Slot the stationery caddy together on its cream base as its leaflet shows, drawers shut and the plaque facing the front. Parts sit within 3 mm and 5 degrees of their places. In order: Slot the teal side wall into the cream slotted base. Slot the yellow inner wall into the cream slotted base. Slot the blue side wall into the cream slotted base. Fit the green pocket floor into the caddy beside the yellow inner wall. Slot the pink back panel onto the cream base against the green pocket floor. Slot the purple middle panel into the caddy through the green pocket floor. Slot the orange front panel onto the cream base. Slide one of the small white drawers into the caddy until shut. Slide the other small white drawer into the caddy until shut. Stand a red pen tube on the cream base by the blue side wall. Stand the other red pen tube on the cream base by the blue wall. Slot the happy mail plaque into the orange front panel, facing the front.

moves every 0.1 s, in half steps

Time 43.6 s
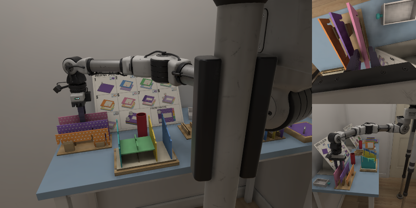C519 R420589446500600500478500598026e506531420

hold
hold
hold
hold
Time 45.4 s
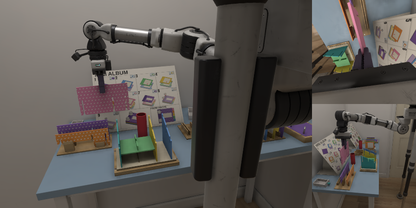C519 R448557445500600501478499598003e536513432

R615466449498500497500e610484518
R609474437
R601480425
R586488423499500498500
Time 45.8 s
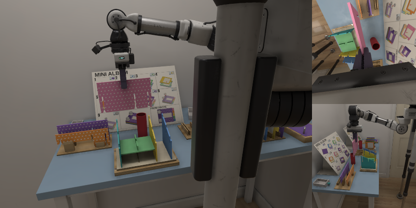C519 R471550432500600501478499598003e560509435

R567498431
R539510454
R518518476
R503514491
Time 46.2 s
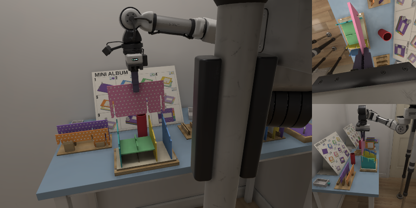C519 R481552421501600501478499598003e569509434

R501506497499500498500
hold
hold
R503504505
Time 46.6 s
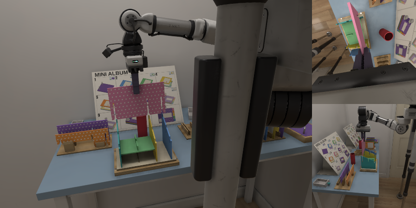C519 R482552421501600500478500598003e569510434

R507510507
R505510504
R501508502
R500508500
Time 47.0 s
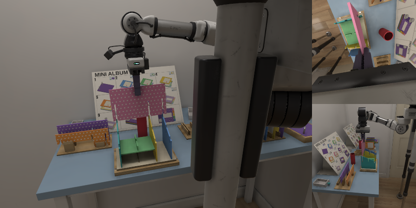C519 R482554422501600500478500598003e570511434

R500510500
R500512500
R500512500
R500514500
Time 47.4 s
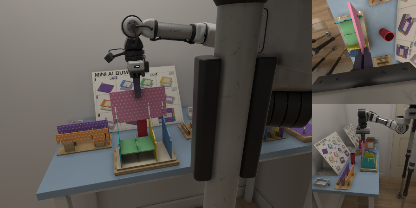C519 R482557422501600500478500598003e570512435

R500520500
R501532502
R501544502
R498554501
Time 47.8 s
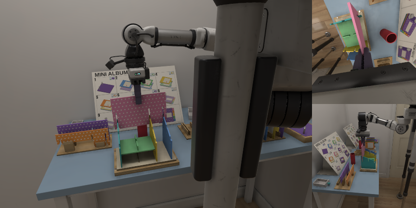C519 R482564422501600500478500598003e571515435

R500558500
R501554502
R501548502
R503550501
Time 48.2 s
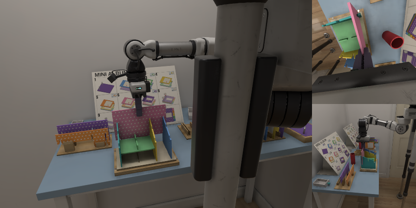C519 R482575422501600500478500597003e571521437

R502554499e499534506
R501546502e501528504
R501530502
R501514502
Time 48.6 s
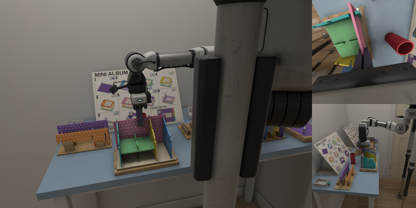C519 R482585422500600500478500598003e571526437

hold
hold
hold
R501502502
R501500502502500496519
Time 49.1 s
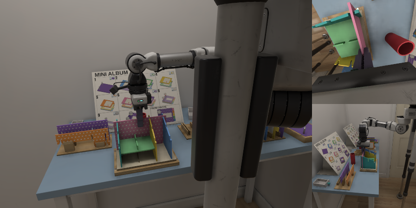C519 R482585422500600500478500597003e572526437

hold
hold
hold
hold
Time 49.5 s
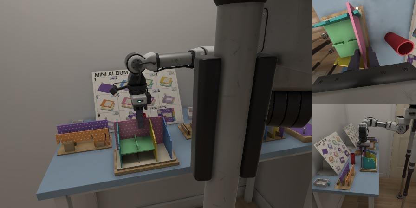C519 R483585422501600500478500597022e571526437

hold
hold
hold
R500476500
R500454500
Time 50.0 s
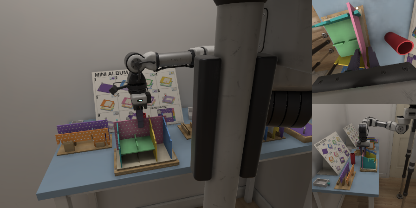C519 R483583422501600501478500597022e571525437

R499450498
R494452499498500501504
R477448506
R455446511
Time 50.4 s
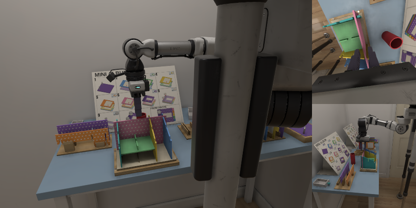C519 R480572423501600500478500597022e569519437

R418464518
R391488524
R380510529501500502500
R379526531
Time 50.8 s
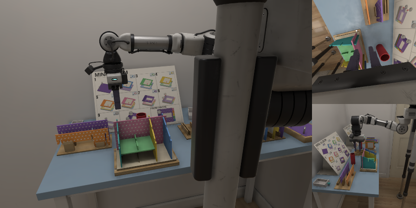C519 R459568428501600500478500598026e548517436

R380536529
R382542528
R388546527
R400546526502500503500
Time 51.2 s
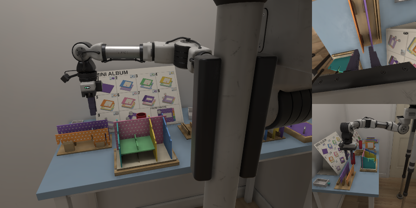C519 R434576434501600500478501597026e523522429

R424538519
R450526514
R476514507
R492506503
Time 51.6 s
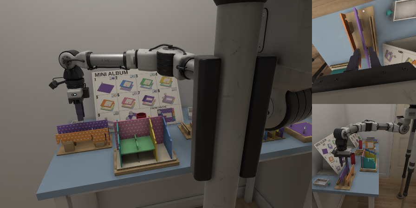C519 R422582436500600500478500598026e511526423

hold
hold
R500524500
R497548499
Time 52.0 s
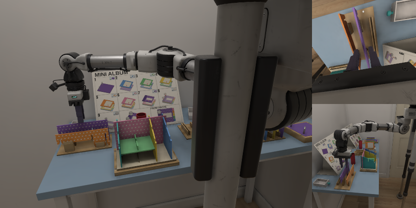C519 R422586436500600500478500597026e511527424

R498556501
R500548500
R500526500
hold
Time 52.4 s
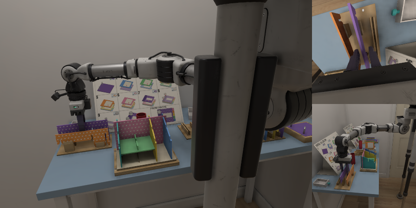C519 R422594436500600500478500597026e511532424

R500500500
R500500500500500500474
hold
hold
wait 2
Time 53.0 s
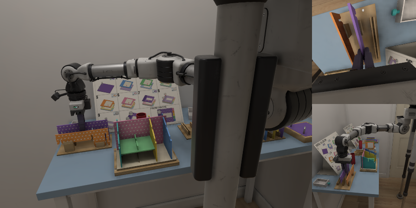C519 R422594436500600500478500597004e511532424

hold
hold
hold
R500478500
R500454500
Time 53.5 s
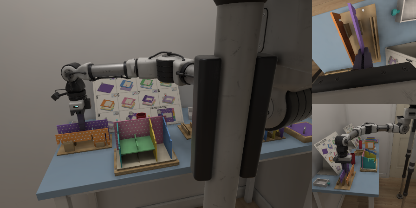C519 R422592436500600500478500598003e511531424

R500444500
R502444499500500500500
R511440495
R522432490
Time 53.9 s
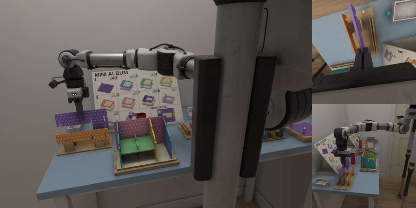C519 R423580436500600500478500598003e512525424

R548424478
R573420468e573462530
R593428462499500498500
R603442456
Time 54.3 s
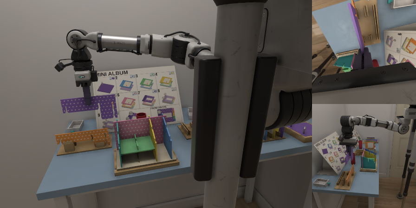C519 R434565431499600501478499598003e527516430

R608452452
R610462453498500497500
R615472452
R614482451
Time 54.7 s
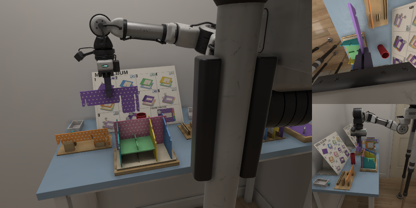C519 R461554420500600501478499598003e549510434

R612496452
R604510454
R576526466498500497500
R547536481
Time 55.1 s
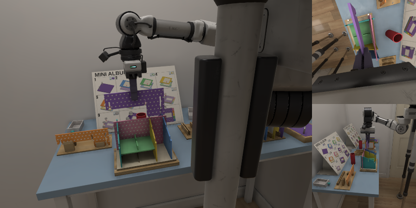C519 R482556411500600501478499598003e567510435

R521540491
R505534497
R502520499
hold
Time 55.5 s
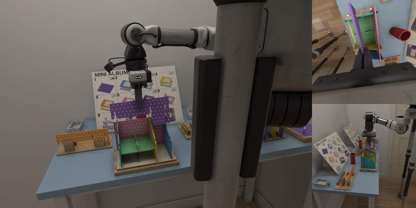C519 R485562409501600500478500598003e570514435

hold
hold
R499506503e499510503
R502512503
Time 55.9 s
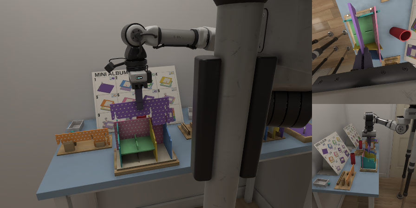C519 R485563410501600500478500598003e570514435

R502514503
R501512502
R500512500
R500514500
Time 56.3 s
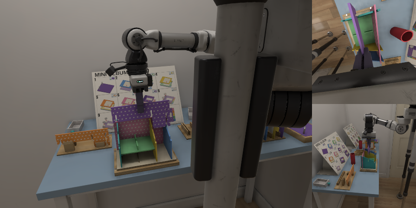C519 R485566410501600500478500598003e570516436

R500516500
R500518500
R500528500
R500540500
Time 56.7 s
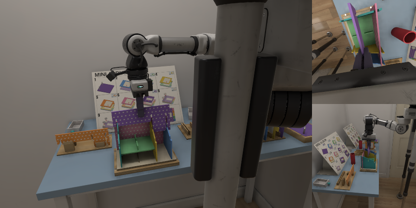C519 R485571410501600500478500598003e571518436

R500552500
R500560500
R500564500
R501560502
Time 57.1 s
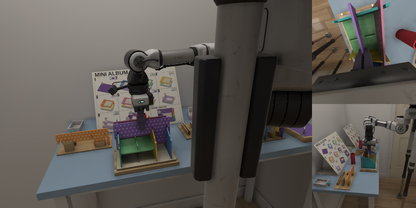C519 R485583410501600500478500598003e571524437

R501546502
R501530502
R501514502
R502506503
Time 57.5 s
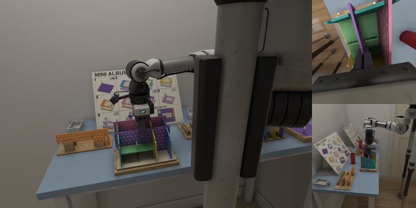C519 R485590410500600500478500597003e571528438

hold
hold
R501502502
R501500502501500497519
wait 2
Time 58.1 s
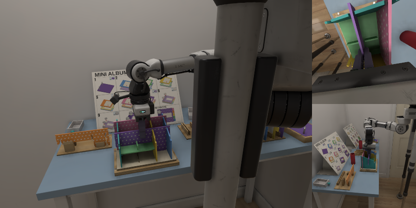C519 R485590410500600500478500597004e571528438

hold
hold
hold
hold
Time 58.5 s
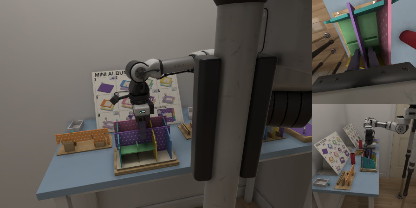C519 R485590410501600500478500597022e571527438

R500476500
R500452500
R498448501
R494450502500500500504e493480497
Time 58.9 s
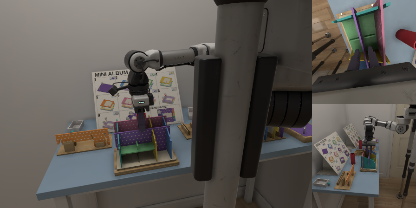C519 R485581410501600500478500598022e571523437

R474444508e473480499
R447440514
R413456522
R387480529
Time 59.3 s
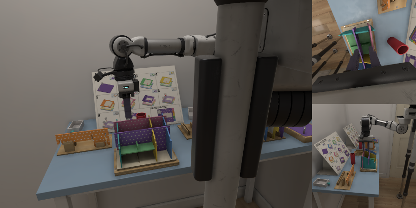C519 R471570414501600500478501598026e560518437

R376504534501500502500
R375520536
R378532533
R381540534
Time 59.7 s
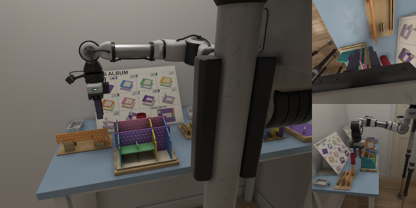C519 R444575421501600500478501598026e536520434

R387550532
R399556529502500503500
R430552521
R460542512
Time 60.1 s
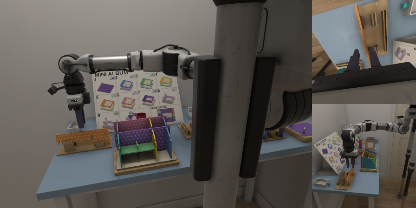C519 R425585426501600500478500598026e516526426

R483524507
R495510503
hold
hold
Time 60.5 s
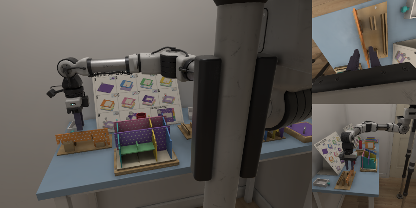C519 R424588427500600500478500597026e514528426

R500524500
R497548499
R497554499
R498544501
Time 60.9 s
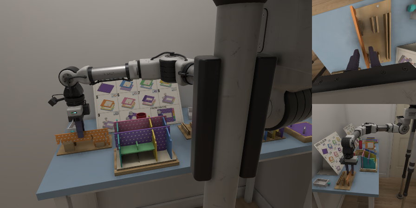C519 R424597426500600500478500597026e514532426

R500526500
R500510500
hold
R500500500498500501474
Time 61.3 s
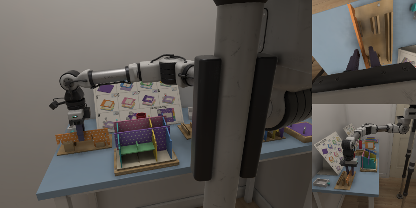C519 R424599426500600500478500597026e514534426

hold
hold
hold
hold
